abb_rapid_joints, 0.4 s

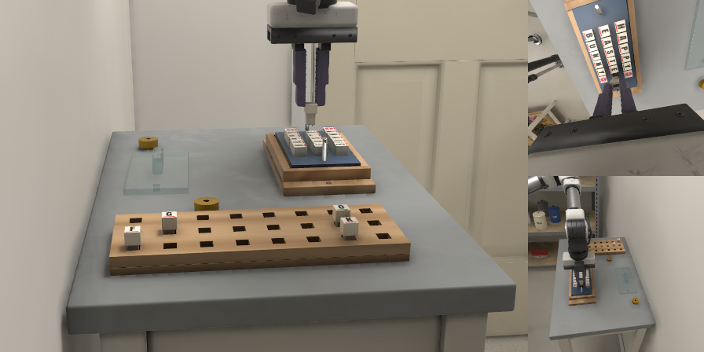R joints -4 109 96 115 75 77 3, 504 -357 947, 0 0 -100, 93 -36 0, 15. Torso joints 651. Base. Camera 1052 552 1168, -44 -84 -30, -88 47 0
MoveAbsJ [-3.9,108.9,96.2,115.2,75.2,76.7,2.6], vmax, fine, tool0;
g_MoveTo 15.0;
Set_torso [651.0];
Set_base [0.0,0.0,0.0];

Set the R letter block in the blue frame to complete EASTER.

MoveAbsJ [-4.0,108.5,96.7,115.4,75.8,76.2,2.6], vmax, fine, tool0;
g_MoveTo 0.0;
Set_base [-0.2,0.0,0.0];
